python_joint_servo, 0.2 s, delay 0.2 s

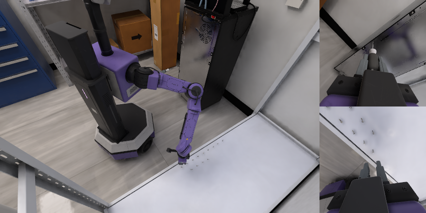R joints 71 54 -29 96 -85 57 58, -11 -581 262, 1 1 -100, -84 -55 -1, 23. L joints 35 23 98 77 -88 51 -25, 586 2 398, 92 -39 -1, -28 -67 68, 29. Torso joints 364. Base. Camera -403 -727 1312, 51 41 -76, 60 -80 -3
right.servo_j([1.231, 0.936, -0.514, 1.671, -1.476, 0.994, 1.016])
right.gripper.move(0.023)
left.servo_j([0.608, 0.401, 1.713, 1.342, -1.541, 0.887, -0.439])
left.gripper.move(0.029)
torso.move(0.364)
base.move(0.000, 0.000, 0.000)

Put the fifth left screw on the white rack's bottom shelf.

right.servo_j([1.458, 0.787, -0.554, 1.874, -1.392, 1.043, 0.927])
left.servo_j([0.569, 0.472, 1.702, 1.450, -1.550, 0.934, -0.668])
left.gripper.move(0.020)
base.move(0.000, 0.000, -0.001)
